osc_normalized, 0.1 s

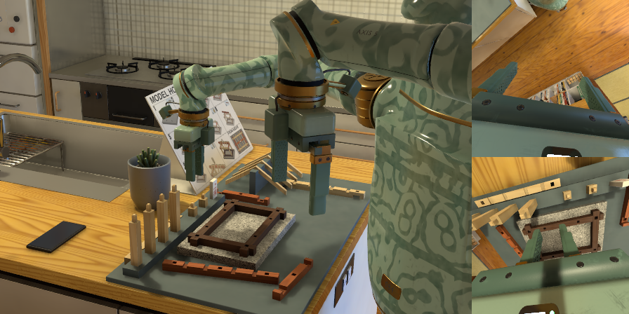R 359 -501 166, 0 1 -100, -69 -73 -1, 31. L 398 116 379, 0 0 -100, 0 100 0, 110. Base. Camera 771 872 732, -33 -88 -34, -94 35 1

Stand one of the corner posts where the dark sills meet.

[0.080, 0.009, 0.034, 0.000, 0.000, 0.000, 0.43, 0.002, 0.000, -0.001, 0.000, 0.000, 0.000, -1.00, 0.000, 0.000, 0.000]
